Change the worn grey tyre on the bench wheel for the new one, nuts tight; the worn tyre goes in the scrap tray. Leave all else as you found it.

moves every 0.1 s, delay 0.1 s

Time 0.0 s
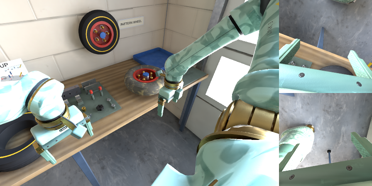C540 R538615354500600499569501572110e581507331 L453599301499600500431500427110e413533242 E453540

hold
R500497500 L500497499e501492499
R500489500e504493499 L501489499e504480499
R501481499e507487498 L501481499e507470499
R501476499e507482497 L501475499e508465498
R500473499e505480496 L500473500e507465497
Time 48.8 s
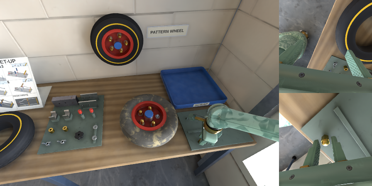C547 R577656317500600500534500594027e626572270 L357620279500600500469500595096e366540211 E491547

R474454510500517500500
R465453514500524500500
R455462519500532500500
R446473523500540501500
R442486524500545501500
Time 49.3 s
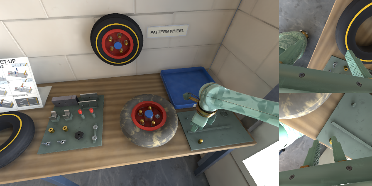C547 R557634326500600500577500564027e616572284 L357620279500600500469500595096e366540211 E491547

R442496524500546501500
R442500523500547501500
R443500523500547500500
R443500523500547500500
R443501523501547501500
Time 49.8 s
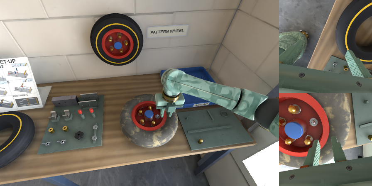C547 R528634338501600499600499490027e587575302 L357620279500600500469500595096e366540211 E491547

R448503522501545501500
R455504519501541501497
R471509512501534501500
R488513505501526500500
R498511501501515500500 L501499499
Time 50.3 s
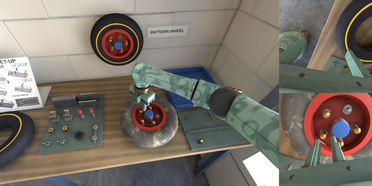C547 R506637347501600499566499425024e564575306 L357620279500600500469500595096e367540211 E491547

hold
hold
hold
hold
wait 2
R500508500
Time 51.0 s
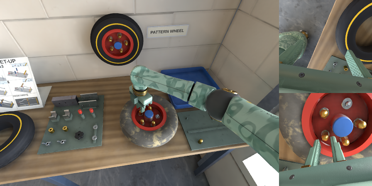C547 R505639348500600500560500420024e564575306 L357620279500600500469500595096e366540211 E491547

R501515500
R501517500
R501515500
R500508500
R500502500500500501489
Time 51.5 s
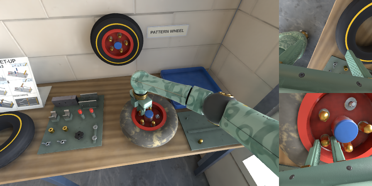C547 R506646348500600500560500420024e562578304 L357620279500600500469500595096e366540211 E491547

hold
hold
hold
R500500499500497500492
R500500499500481500492
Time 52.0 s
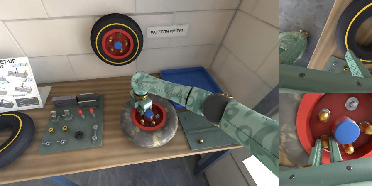C547 R505646348500600500561500421016e562578304 L357620279500600500469500595096e366540211 E491547

R500500499500462500492
R500499500500450500500
R500499500500444500500
R500499500500441500500
R500499500500441500500
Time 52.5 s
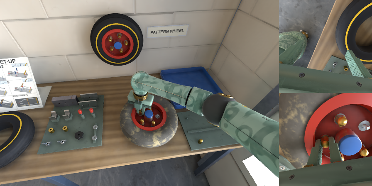C547 R505646348500600500600500490016e562578304 L357620279500600500469500595096e366540211 E491547

R500499500500442500500
R500499500500442500500
R500499499500441500500
R500499499500441500500
R500499499500441500500
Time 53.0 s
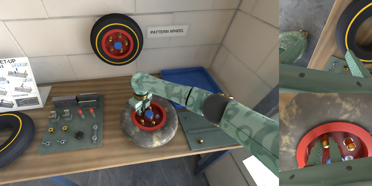C547 R505646348500600500542500591016e562578304 L357620279500600500469500595096e366540211 E491547

R500499499500441499500
R500499499500441499500
R500499499500441500500
R500499499500442500500
R500499499500442500500
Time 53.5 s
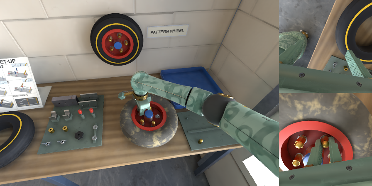C547 R505646348500600500437500578016e562578304 L357620279500600500469500595096e366540211 E491547

R500499499500441500500
R500499499500441499500
R500499499500441499500e500496502
R500499499500441499500
R500499499499441499500
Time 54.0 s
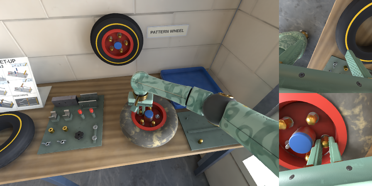C547 R505646348500600501401500488016e563578305 L357620279500600500469500595096e366540211 E491547

R500499499499442499500
R500499499500447500500
R500499499500455500500
R500499499500473500500
R500499499500491500500
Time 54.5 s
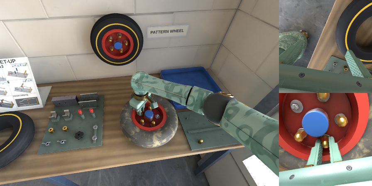C547 R505646348500600500454500411016e563578305 L357620279500600500469500595096e366540211 E491547

hold
hold
R500499499500500500510
R500499499500500500507
hold
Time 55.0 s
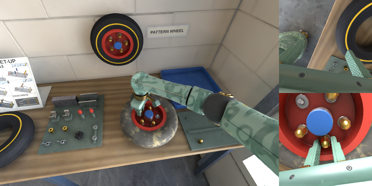C547 R505646348500600500456500410023e563578305 L357620279500600500469500595096e366540211 E491547

R501500500
R501500501500512500500
R501500500500532500500
R500499499500547500500
R500499500500554500500
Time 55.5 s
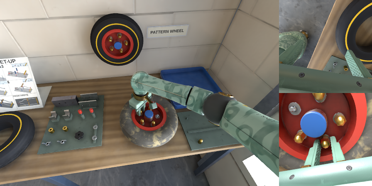C547 R505646348500600500417500445023e563578305 L357620279500600500469500595096e366540211 E491547

R500500500500557500500
R501500500500559500500
R501500499500559500500e501498502
R500500499500559500500
R500499500501559500500
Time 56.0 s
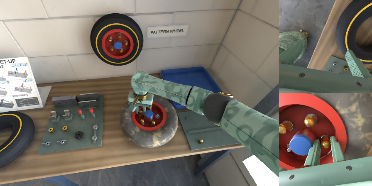C547 R505646348500600500414500551023e562577305 L357620279500600500469500595096e366540211 E491547

R500499500501559500500
R501500500500558500500
R500500500500558500500
R500499499500559500500
R500499499500559500500
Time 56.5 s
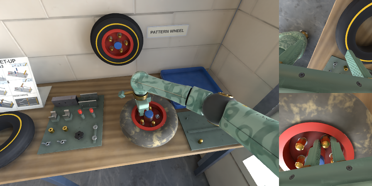C547 R505646348500600500508500600023e562578304 L357620279500600500469500595096e366540211 E491547

R500500500500559501500
R500500500500559501500
R501500499500558500500e501498501
R500500499500558500500
R500499500500559500500
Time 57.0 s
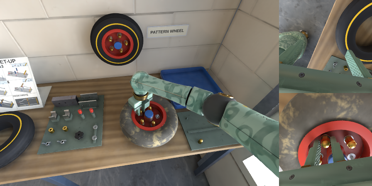C547 R505646348500600500589500547023e562578304 L357620279500600500469500595096e366540211 E491547

R500499500500559500500
R500499500500558500500
R500500499500559500500
R500500499501557500500
R500500500501553500500
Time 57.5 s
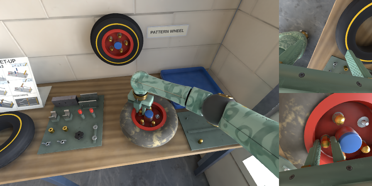C547 R505646348500600500581500441023e562579304 L357620279500600500469500595096e366540211 E491547

R501500500500539500500
R501499500500518500500
R500499500500504500489
hold
hold
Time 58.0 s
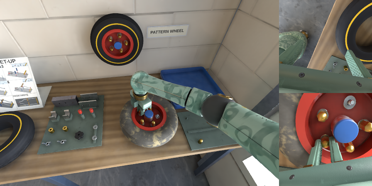C547 R505646348500600500555500417016e562579304 L357620279500600500469500595096e366540211 E491547

hold
R500500499500489500500
R500499499500469500495
R500499499500453500500
R500499499500445500500
R500499499500442500500
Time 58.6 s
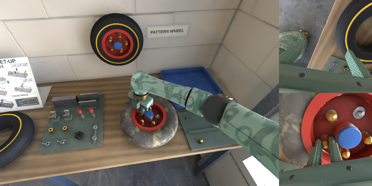C547 R505646348500600500594500466017e562579304 L357620279500600500469500595096e366540211 E491547

R500499499500441500500e501496503
R500499499499441500500
R500499499499441500500
R500499499499441500500
R500499499500442500500
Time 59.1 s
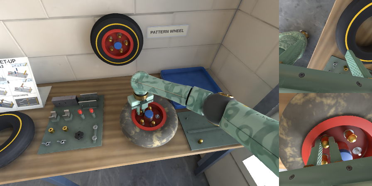C547 R505646348500600500579500562017e562578304 L357620279500600500469500595096e366540211 E491547

R500499499500442500500
R500499499500441499500
R500499499500441499500
R500499499500441500500
R500499499500441500500
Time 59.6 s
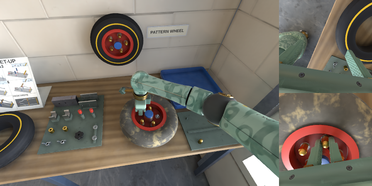C547 R505646348500600500479500598017e562578304 L357620279500600500469500595096e366540211 E491547

R500499499500441500500
R500499499500442499500
R500499499500442499500
R500499499499441500500
R500499499499441500500
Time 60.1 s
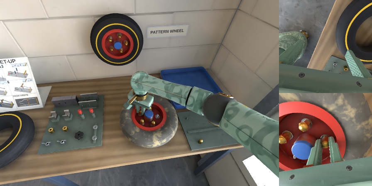C547 R505646348500600500403500524017e562578304 L357620279500600500469500595096e366540211 E491547

R500499499500441500500
R500499499500441500500
R500499499500444499500
R500499500500447499500e500496502
R500499500500461500500
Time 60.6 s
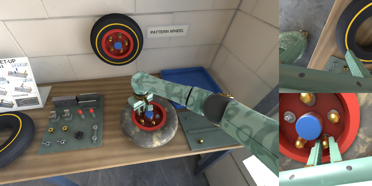C547 R505646348500600500434500425017e562577305 L357620279500600500469500595096e366540211 E491547

R500499499500482500500
hold
hold
hold
R500499499500500500510
R500499499500500500507
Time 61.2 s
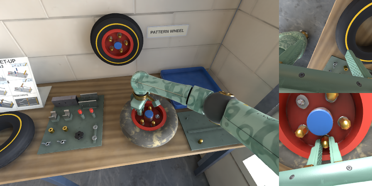C547 R505645348500600500456500410017e563577305 L357620279500600500469500595096e366540211 E491547

hold
hold
R501500501500512500500
R501500501500532500500
R500500500500547500500
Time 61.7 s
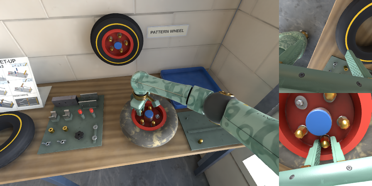C547 R505645348500600500437500422024e563577305 L357620279500600500469500595096e366540211 E491547

R500500499500555500500
R500499499500558500500
R501499500500558500500
R501500500500558500500
R500500500501559500500
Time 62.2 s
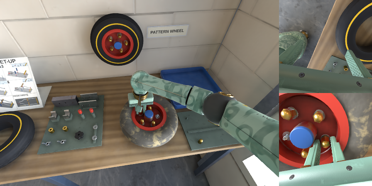C547 R505645348500600500400500508024e562578305 L357620279500600500469500595096e366540211 E491547

R500499499501559500500
R500499499500559500500e500498501
R500500500500558500500
R500500500500558500500
R500500499500559500500
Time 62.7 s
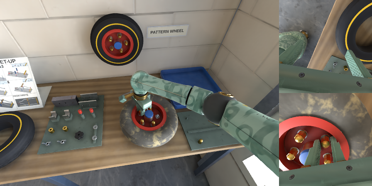C547 R505646348500600500464500593024e562578305 L357620279500600500469500595096e366540211 E491547

R500499499500559500500
R500499500500558501500
R500500500500558501500
R501500499500559500500
R500500499500559500500e501498501
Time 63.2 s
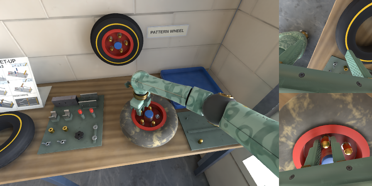C547 R505645348500600500568501573024e562578304 L357620279500600500469500595096e366540211 E491547

R500500500500559500500
R501499500500558500500
R501499500500558500500
R500500500501559500500
R500500499501557500500
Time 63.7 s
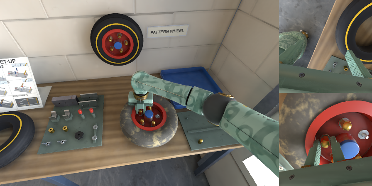C547 R505646348500600500592500460024e562578304 L357620279500600500469500595096e366540211 E491547

R500499499500553500500
R500499500500539500500
R500500500500518500500
R500500500500504500489
hold
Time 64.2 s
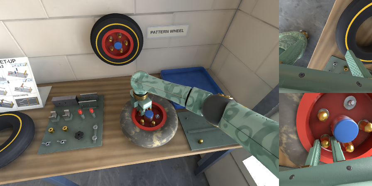C547 R505646348500600500555500417016e562579304 L357620279500600500469500595096e366540211 E491547

hold
hold
R500499499500489500495
R500499499500469500500
R500499499500453500500
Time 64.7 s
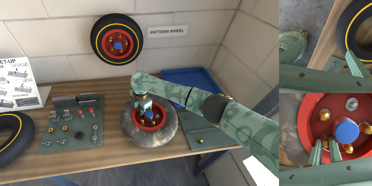C547 R505645348500600500572500431017e562579304 L357620279500600500469500595096e366540211 E491547

R500499499500445500500
R500499499500442500500
R500499499499441500500
R500499499499441500500
R500499499500442500500e501496502
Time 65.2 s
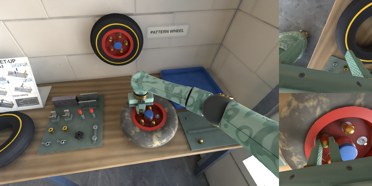C547 R505645348500600500595500532017e562579304 L357620279500600500469500595096e366540211 E491547

R500499499500442500500
R500499499500441500500
R500499499500441499500
R500499499499442499500
R500499499499442499500
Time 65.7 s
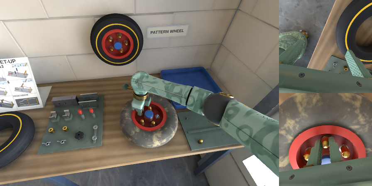C547 R505646348500600500513500599017e562578304 L357620279500600500469500595096e366540211 E491547

R500499499500441500500
R500499499500441500500
R500499499500441500500
R500499499500441500500
R500499499500441499500
